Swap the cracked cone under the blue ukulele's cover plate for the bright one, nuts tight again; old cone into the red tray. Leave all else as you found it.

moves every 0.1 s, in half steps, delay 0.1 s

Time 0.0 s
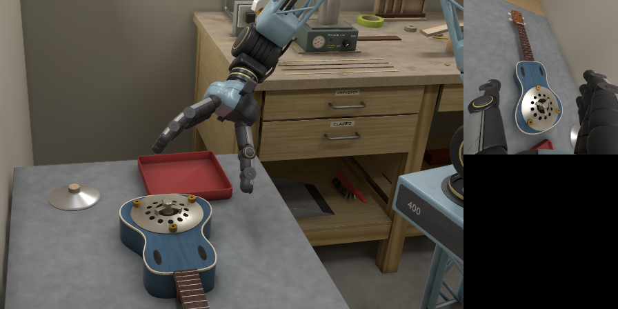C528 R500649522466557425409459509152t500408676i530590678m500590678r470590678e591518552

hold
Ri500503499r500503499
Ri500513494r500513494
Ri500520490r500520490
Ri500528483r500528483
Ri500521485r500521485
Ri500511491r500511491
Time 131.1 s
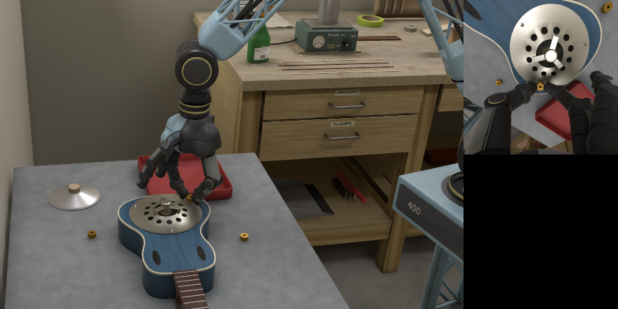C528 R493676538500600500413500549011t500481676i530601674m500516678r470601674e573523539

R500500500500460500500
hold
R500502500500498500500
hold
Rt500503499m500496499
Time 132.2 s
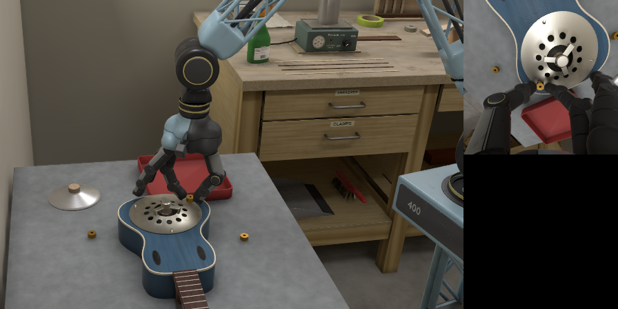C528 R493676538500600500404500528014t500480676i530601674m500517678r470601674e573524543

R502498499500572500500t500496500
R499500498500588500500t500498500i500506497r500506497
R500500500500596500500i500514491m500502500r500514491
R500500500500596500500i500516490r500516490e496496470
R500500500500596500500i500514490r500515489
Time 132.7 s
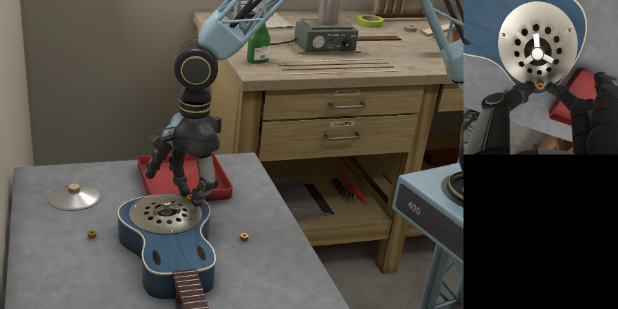C528 R493676538500600500447500585020t500477676i530610669m500520678r470609668e573523535

R501500502500596500500i500511491r500511492
R499498498500596500500i500507494r500507494
R501496498500596500500i500505496r500504496
R500498500500598500500
R500500500500598500500r500503497e497500472
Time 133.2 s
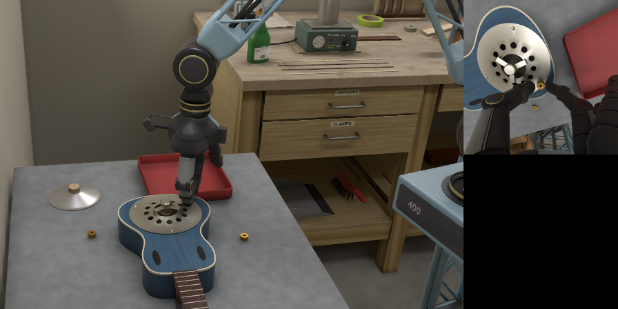C528 R493675538500600500530500595021t500477676i530625657m500521678r470621661e572522526

R500500500499596498500r500503497
R501500502499596498500i500501499r500503497
R500502500500596500500
R499504498500592500500r500503497
R500502500500576500500r500503497
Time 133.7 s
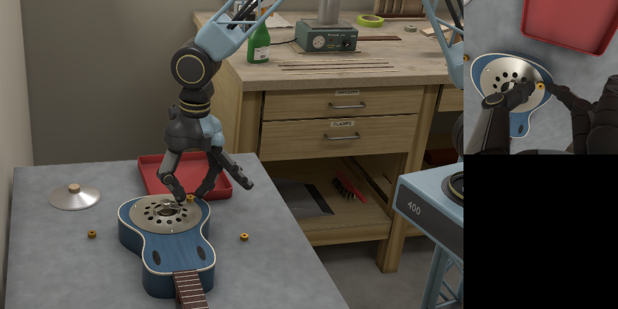C528 R493675538500600500593500538021t500477676i530623658m500521678r470618663e570522518

R500502500500554500500t500502500m500498500r500507494
R500502500500528500500t500505500m500495500r500508493
Rt500505500m500495500
Rt500501499m500498499
Rt500504499i500499500m500494498r500502498
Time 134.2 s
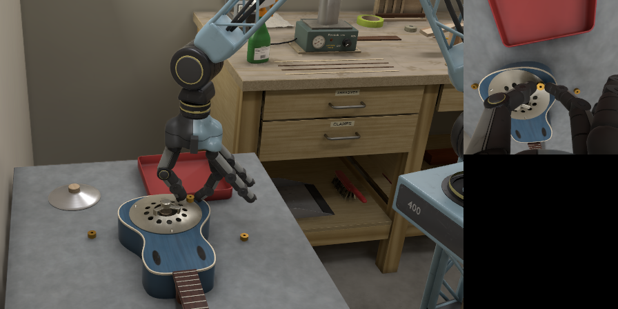C528 R493676538500600500600500505014t500480676i530623658m500518678r470621660e569523513

Rt500505498i500495504m500492497r500497502
Ri500493506m500493498r500494505
Ri500495504r500495504
R500500500500496500500i500497502r500497502
R500500500500478500500i500497502
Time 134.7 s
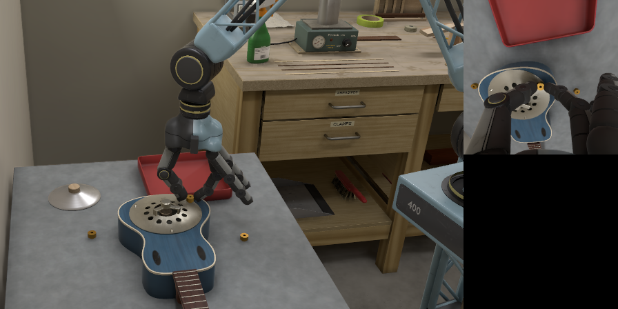C528 R493676538500600500600500506011t500481675i530614666m500516678r470614666e569523513

R500500500500454500500i500497502r500497502e504498522
R500500500500430500500i500496503r500496503
R500500500500414500500
R500500500500406500500
R500500500501406502500i500501499m500494498r500501499
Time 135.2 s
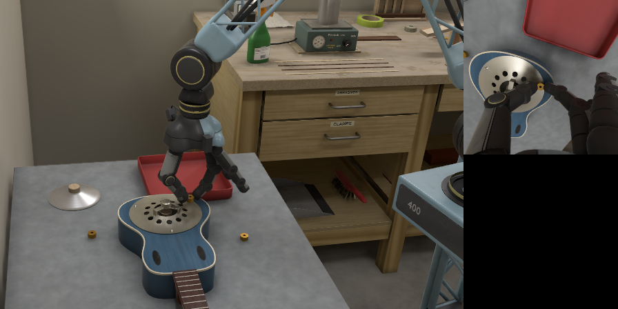C528 R493676538500600500582500557010t500482675i530609669m500516678r470609669e570523519

R500500500501406502500e506498538
R500500500500406500500
R500500500500406500500i500498501r500498501
R500502500500406500500i500496502r500496502
R502500499500406500500
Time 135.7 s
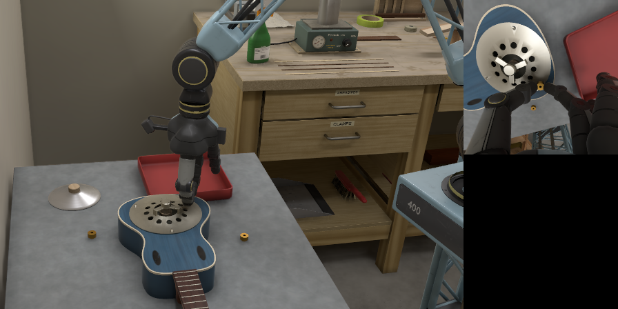C528 R493676538500600500511500599010t500482675i530609669m500515678r470609669e571522527

R500500500500406500500i500496502r500496502e506504538
R500500500500408500500i500495503r500495503
R500500500500408500500
R500502500500406500500i500496502r500496502
R500502500500408500500e504504540
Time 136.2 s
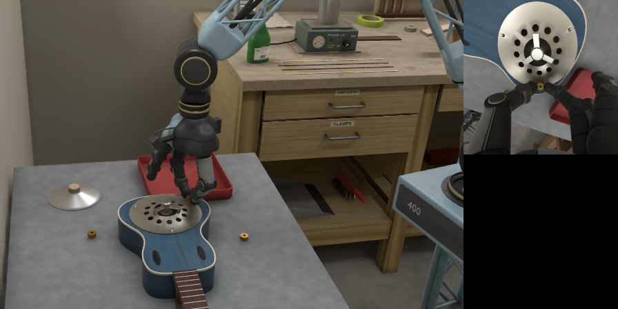C528 R493676538500600501433500575010t500482675i530602673m500515678r470602673e573523536

R502500499500418500500
R500500500498432501500
R500500500498460501500
R500500500500486500500
hold
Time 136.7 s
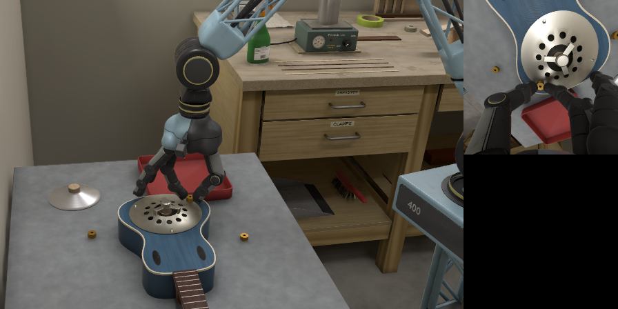C528 R493676538500600500403500526010t500482675i530600674m500515678r470600674e574524543

R500500500500500500500
hold
hold
Rt500503499m500496498
R502498499t500501500m500499500
Rt500499500m500501500
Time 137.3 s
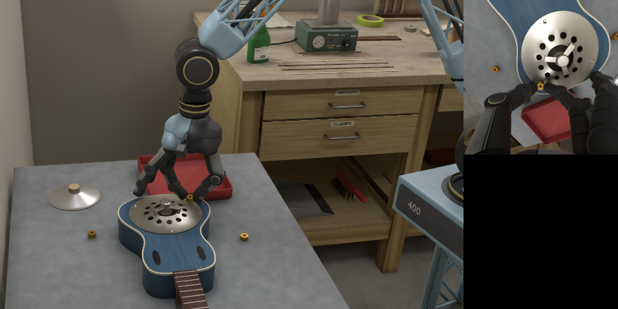C528 R493676538500600500403500526010t500482675i530600674m500516678r470600674e574524543

R500498500500504500500
R500500500500524500500t500498500
R500500500500548500500m500501500
R500500500500572500500t500497500m500503500
R500498500500588500500t500498500
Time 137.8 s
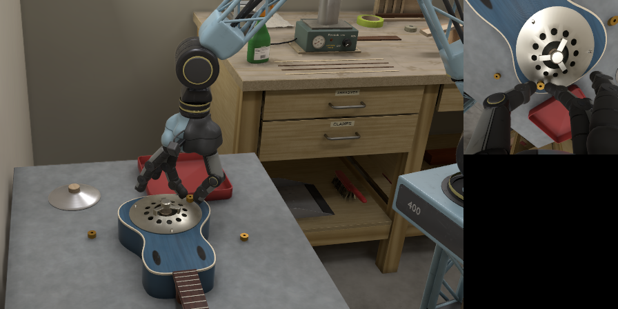C528 R493676538500600500412500548014t500480675i530600674m500518678r470600674e574524541

R501500502500596500500e496496468
R500500500500596500500t500499500i500512493m500501500r500512493
R500500500500596500500t500499500i500516490m500501500r500516490
R500498500500596500500t500499500i500516489m500501500r500516489
R500498500500598500500i500513490r500513490
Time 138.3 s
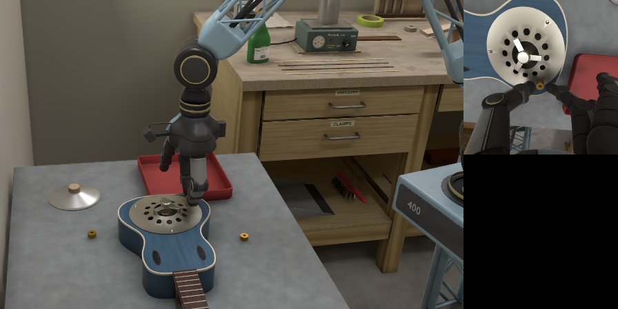C528 R493675538500600500479500598019t500478675i530612667m500520678r470612667e573522532

R500498500499598498500i500509493r500510493e496498470
R500498500499596498500t500499500i500506495
R500498500500596500500i500503497r500503498
R500500500500596500500
R499502498500596500500
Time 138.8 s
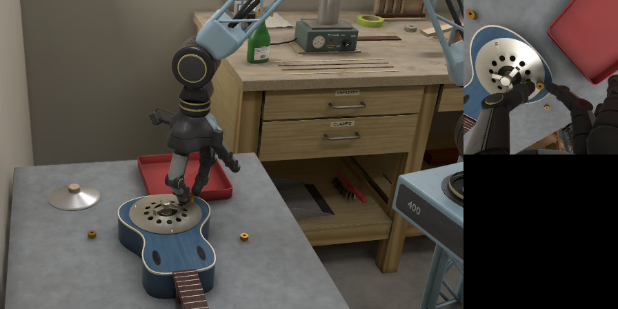C528 R493675538500600500562500579020t500477675i530623658m500521678r470624658e572522524

R500502500500596500500e494504469
R502502499500594500500i500501500
R502502499499576498500
R500502500499552498500t500501500m500499500
R498502501500526500500t500504500m500495500
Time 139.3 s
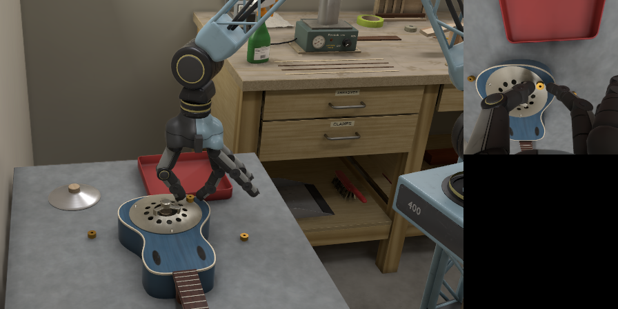C528 R493675538500600500599500513020t500477675i530625656m500521678r470624657e570523515

hold
Rt500504500m500496500
Rt500499500m500499499
Rt500502499i500498502m500494498r500498502
Rt500503499i500493506m500493497r500493506
Ri500491508m500493498
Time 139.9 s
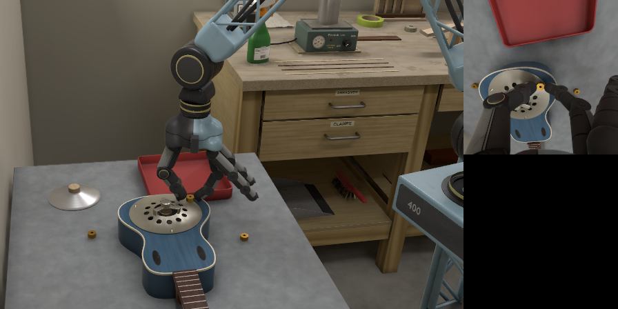C528 R493676538500600500600500506013t500480675i530624658m500517678r470624658e570523514

R500500500500498500500i500491507r500492506
R500500500500478500500t500503499i500493505m500493498r500492506
R500502500500454500500i500496503r500492506
R500502500500430500500t500504499r500492505e504498530
R500502500500414500500i500502498
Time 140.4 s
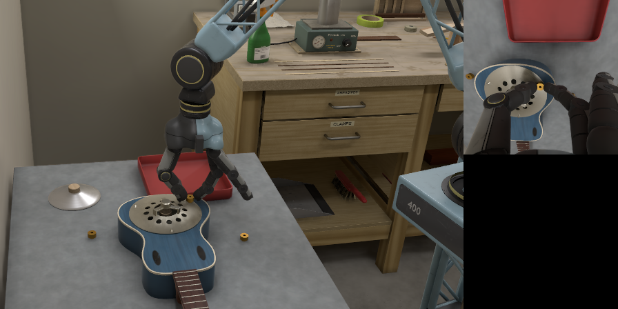C528 R493676538500600500596500527011t500481675i530609670m500516678r470611668e570523516

R500500500500406500500r500496502
R500500500500406500500r500495503
R500502500501406502500r500494503
R500502500501406502500e506500538
R502500499500406500500
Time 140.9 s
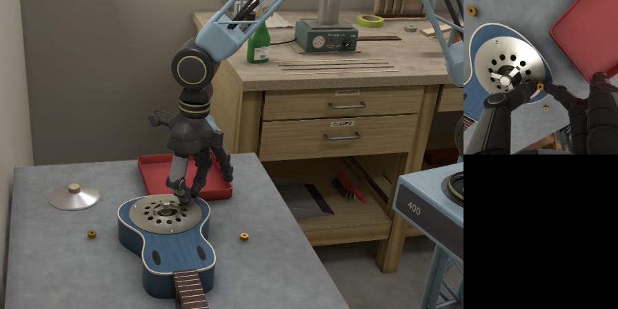C528 R493676538500600500544500590011t500481675i530605672m500515678r470602673e571522524

R502500499500406500500
R500502500500406500500
R500502500500406500500
R500502500500406500500e504502538
R500500500501406502500
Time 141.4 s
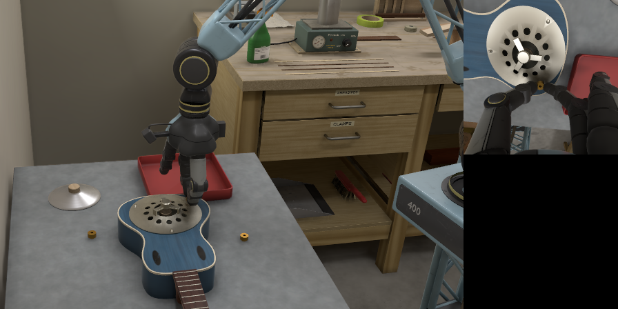C528 R493676538500600500462500592010t500482675i530605672m500515678r470600673e572523532

R500502500501406502500
R500502500500408500500
R500502500500418500500
R500500500500434500500e502506532
R502500499500460500500
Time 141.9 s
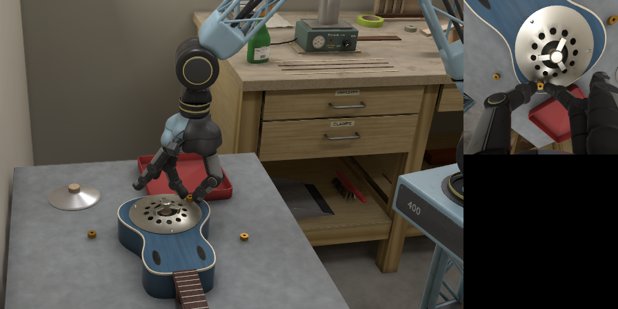C528 R493676538500600500407500537010t500482675i530605672m500515678r470600673e573523541

hold
hold
hold
R500500500t500502499i500505497m500495498
Rt500501500i500502499m500498500
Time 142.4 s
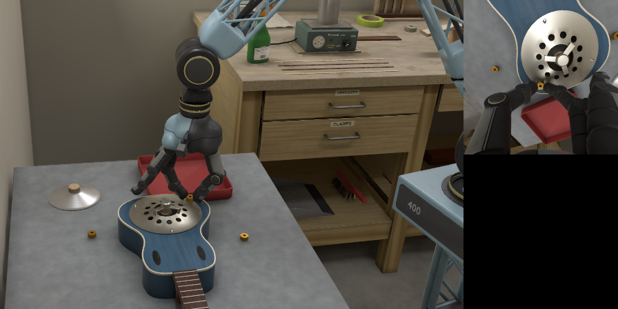C528 R493676538500600500404500526010t500482675i530605672m500515678r470600673e574524544

Rt500499500i500499500m500501500
R500500500500504500500i500499501
R500500500500524500500t500499500m500501500
R499500498500548500500t500498500i500497502m500501500
R501500498500572500500t500497500i500500501m500503500r500502499
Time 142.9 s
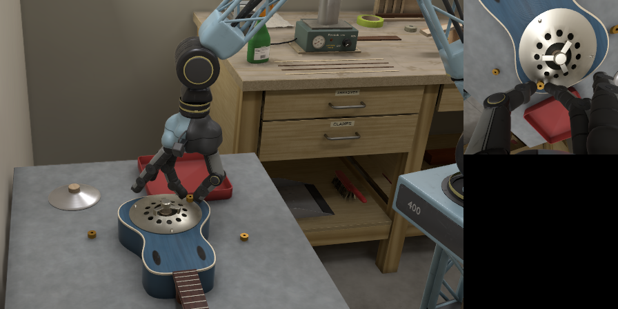C528 R493676538500600500407500537013t500481675i530606672m500517678r470600673e574524543

R499500498500588500500t500497500i500501499m500503500
R500498500500596500500m500503500
R500498500500598500500t500499500i500507495r500507496e496496470
R500500500500598500500i500513491r500514491
R501500502499598498500i500514490r500515490
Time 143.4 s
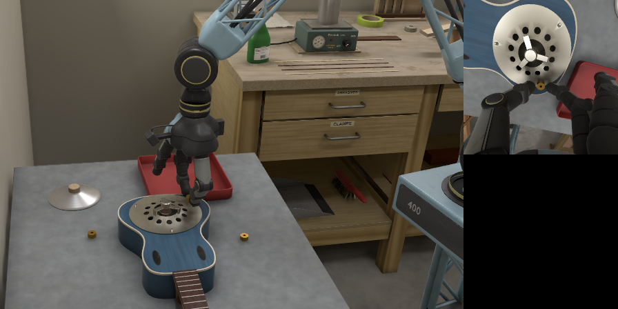C528 R493675538500600500463500593019t500478675i530609669m500521678r470605671e573522534

R499498498499598498500i500511491r500513490
R499496498500598500500t500499500i500507494r500510493
R500498500500598500500i500505496r500507495
R500500500500598500500r500504497e498500469
R500500500500596500500
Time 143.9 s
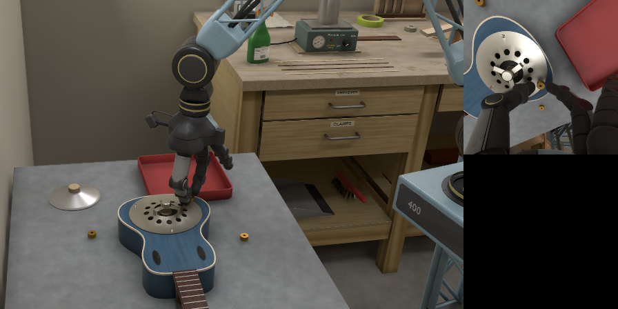C528 R493675538500600500549500587020t500477675i530622659m500521678r470624658e571522525

R502500499500596500500i500502498
R502502499500598500500r500502498
R500504500499594498500
R500504500499576498500
R500502500500554500500t500501500m500498500r500502498e496502485
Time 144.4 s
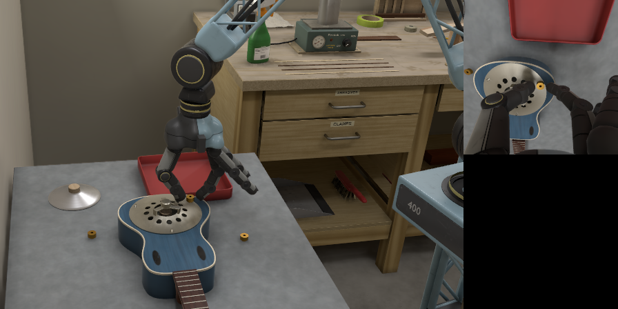C528 R493675538500600499598500520021t500477675i530625657m500521678r470622659e570522516

R500500500500528500500t500504500m500495500
hold
Rt500504500m500496500
Rt500499500m500498499
Rt500502499i500496503m500494497r500501499
Rt500503499i500493506m500493497r500497503
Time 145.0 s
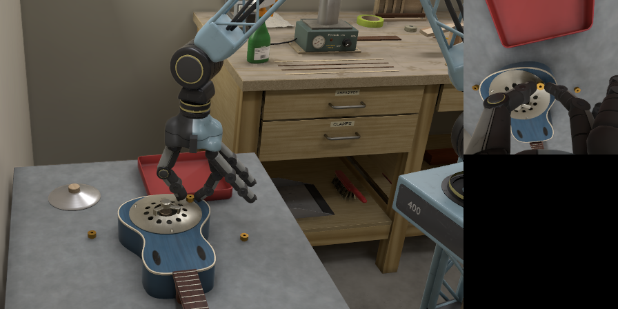C528 R493676538500600499600500502013t500480676i530625657m500517678r470622660e570523514

Rt500504499i500493506m500493498r500494505
R500500500500496500500i500492506r500493505
R500500500500478500500i500492506r500494505
R500502500502456499500i500492506m500493498r500495503
R500502500501432502500i500492505r500494504
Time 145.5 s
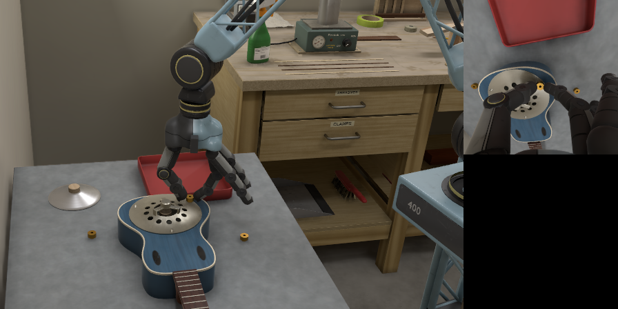C528 R493676538500600500600500508011t500481675i530614665m500516678r470614666e570523515

R500502500501416502500i500492505
R500500500500408500500r500494504e506498538
R499502498500408500500i500494503
R500502500500408500500
R500500500500408500500
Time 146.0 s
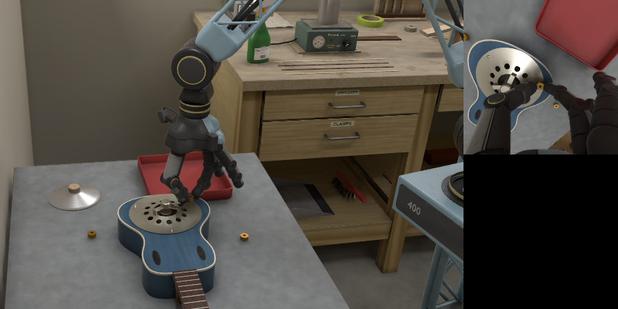C528 R493676538500600500569500572011t500481675i530604672m500515678r470606671e571522522

R499500498500408500500
R500502500500408500500
R500502500501408502500e504502538
R500502500500408500500
R502500499500408500500
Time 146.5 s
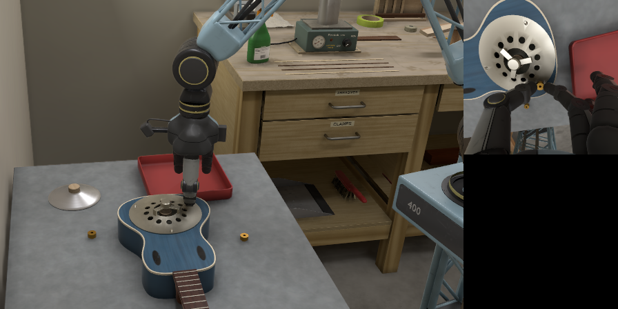C528 R493676538500600500493500600011t500481675i530601673m500515678r470605672e572522530

R499502498500410500500
R499500498500420500500
R500502500500430500500i500499500m500495498
R502502499500444500500t500501500i500499500m500498500e503504528
R502504499500454500500t500499500i500501500m500501500
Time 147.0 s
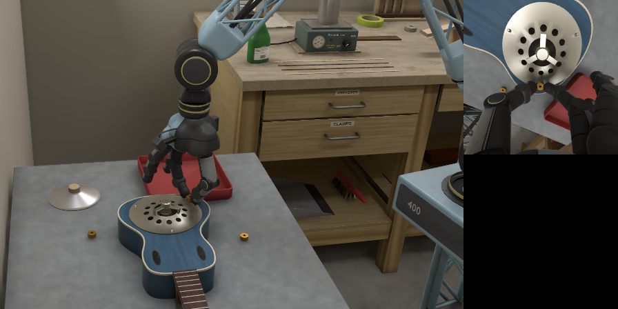C528 R493676538500600501426500567011t500481675i530600673m500515678r470605672e573523538

R500504500498462501500i500501500
R500504500498468501500i500524484m500497499r500520485
R500502500500474500500t500504499i500520487m500492497r500516488
R500500500500476500500t500505499i500507495m500491497r500505496
R500500500500478500500i500493505r500494504
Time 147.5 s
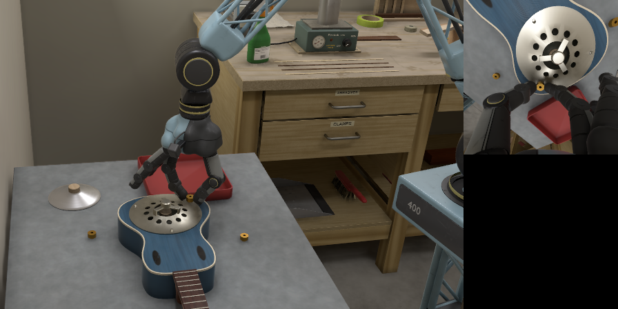C528 R493676538500600500408500539013t500480675i530618663m500516678r470618663e573524542

R501500502500482500500r500492506
R500502500500490500500i500492505m500493498r500492505
Ri500492505r500492505
R502500499i500492505r500492505
Ri500493504r500493504
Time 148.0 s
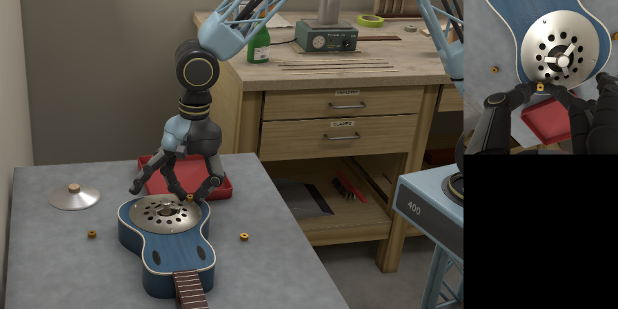C528 R493676538500600500403500526011t500481676i530607670m500516678r470608669e573524544

hold
R500500500
R500498500
R500496500
R500494500
